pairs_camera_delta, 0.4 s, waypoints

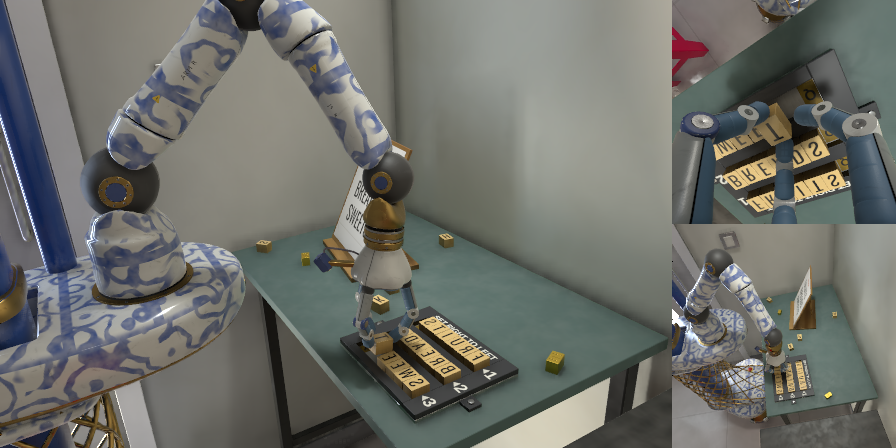R 65 172 841, -4 95 31, 55 -24 80, 29, tips 0 -24 146, 16 10 144, -22 13 146. Base. Camera 523, -8 -93 -36

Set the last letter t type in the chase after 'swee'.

position x=+4 y=+12 z=+5 rotation rx=+0.5 ry=+0.4 rz=-1.1 grip=-15 thumb thumb_x=+0 thumb_y=+5 thumb_z=-2 index index_x=-1 index_y=+0 index_z=+0 middle middle_x=+4 middle_y=-6 middle_z=-2 | base forward=+0 left=+0 turn_left=+0.0
